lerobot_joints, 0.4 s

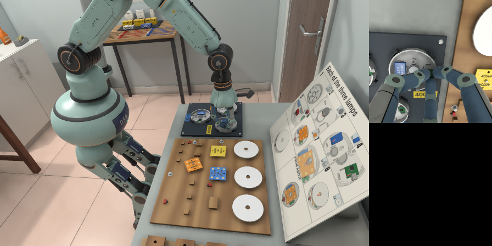R joints 6 38 94 -4 37 112, 522 -78 45, 3 -7 -100, -43 -90 5, 7, tips 0 -9 147, 12 6 148, -11 6 148. Torso joints 264. Base. Camera 596 -784 617, -25 75 -61, 97 20 -14
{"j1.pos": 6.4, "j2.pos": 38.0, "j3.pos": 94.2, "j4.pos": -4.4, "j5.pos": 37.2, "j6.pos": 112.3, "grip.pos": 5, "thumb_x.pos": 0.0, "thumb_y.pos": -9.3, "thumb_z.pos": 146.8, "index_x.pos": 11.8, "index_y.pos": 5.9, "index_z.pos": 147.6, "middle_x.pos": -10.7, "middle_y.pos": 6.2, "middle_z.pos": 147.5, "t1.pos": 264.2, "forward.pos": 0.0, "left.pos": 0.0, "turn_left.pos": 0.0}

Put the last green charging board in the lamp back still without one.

{"j1.pos": 0.0, "j2.pos": 35.0, "j3.pos": 104.6, "j4.pos": -40.6, "j5.pos": 26.6, "j6.pos": 147.8, "grip.pos": 0, "thumb_x.pos": 0.0, "thumb_y.pos": -1.8, "thumb_z.pos": 143.2, "index_x.pos": 0.2, "index_y.pos": 0.0, "index_z.pos": 141.1, "middle_x.pos": 0.6, "middle_y.pos": -0.1, "middle_z.pos": 141.1, "t1.pos": 264.1, "forward.pos": 0.0, "left.pos": -0.2, "turn_left.pos": 0.0}
